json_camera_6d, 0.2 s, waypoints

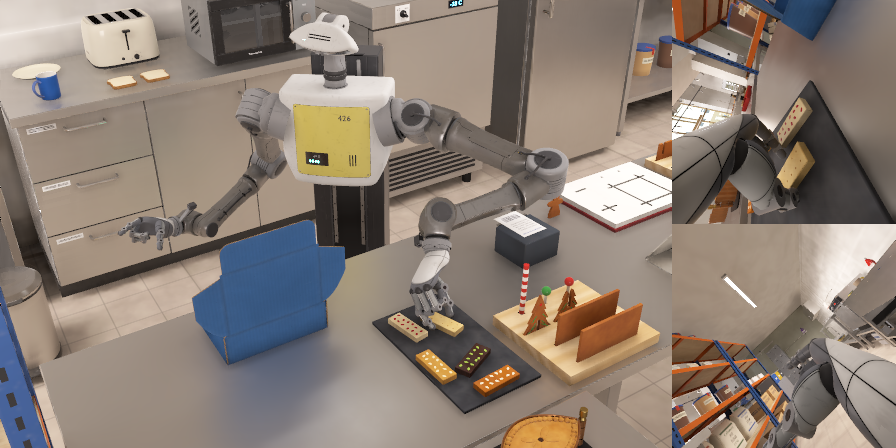R -589 45 2230, -8 48 -87, -95 -30 -8, 74, tips 9 -10 133, 17 112 134, 7 48 80, -11 44 71. L 234 212 1667, 40 91 9, 69 -36 63, 29, tips 13 -19 134, 16 -82 136, 7 -47 81, -11 -43 72. Base. Camera 1897, -4 -86 -50
{"right": {"position": [-0.589, 0.045, 2.230], "rotation": [0.302, -0.825, -0.478, -0.950, -0.302, -0.080], "gripper": 0.074, "thumb": [0.009, -0.010, 0.133], "index": [0.017, 0.112, 0.134], "middle": [0.007, 0.048, 0.080], "ring": [-0.011, 0.044, 0.071]}, "left": {"position": [0.234, 0.212, 1.667], "rotation": [-0.606, 0.192, 0.771, 0.686, -0.365, 0.630], "gripper": 0.029, "thumb": [0.013, -0.019, 0.134], "index": [0.016, -0.082, 0.136], "middle": [0.007, -0.047, 0.081], "ring": [-0.011, -0.043, 0.072]}, "base": [0.000, 0.000, 0.000]}

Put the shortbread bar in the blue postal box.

{"right": {"position": [-0.589, 0.045, 2.231], "rotation": [0.302, -0.826, -0.476, -0.950, -0.302, -0.079], "gripper": 0.074, "thumb": [0.009, -0.010, 0.133], "index": [0.017, 0.112, 0.134], "middle": [0.007, 0.047, 0.080], "ring": [-0.010, 0.043, 0.072]}, "left": {"position": [0.235, 0.215, 1.669], "rotation": [-0.606, 0.194, 0.772, 0.687, -0.363, 0.630], "gripper": 0.029, "thumb": [0.013, -0.019, 0.134], "index": [0.016, -0.083, 0.135], "middle": [0.007, -0.047, 0.081], "ring": [-0.011, -0.044, 0.072]}, "base": [0.000, 0.000, 0.000]}
